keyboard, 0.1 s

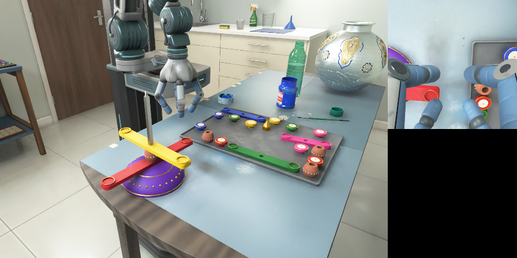R -46 319 787, 1 100 -1, 99 -1 13, 51, tips 0 -35 157, 34 0 157, 0 34 157, -33 0 157. Base. Camera 458, 0 45 89, 100 1 0

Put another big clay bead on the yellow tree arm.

> d23 f12 w5 q1
